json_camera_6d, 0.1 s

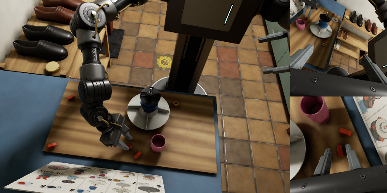R -68 175 889, 46 59 66, -27 80 -53, 32. L 402 -139 784, -88 13 45, 5 -94 35, 110. Base. Camera 1743, 5 -55 -84
{"right": {"position": [-0.068, 0.175, 0.889], "rotation": [0.846, -0.063, -0.530, -0.273, 0.801, -0.532], "gripper": 0.032}, "left": {"position": [0.402, -0.139, 0.784], "rotation": [-0.467, -0.330, -0.820, 0.046, -0.936, 0.350], "gripper": 0.110}, "base": [0.000, 0.000, 0.000]}

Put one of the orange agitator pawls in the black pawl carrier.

{"right": {"position": [-0.069, 0.179, 0.895], "rotation": [0.846, -0.063, -0.530, -0.274, 0.801, -0.532], "gripper": 0.032}, "left": {"position": [0.402, -0.139, 0.784], "rotation": [-0.467, -0.330, -0.820, 0.045, -0.936, 0.350], "gripper": 0.110}, "base": [0.000, 0.000, 0.000]}
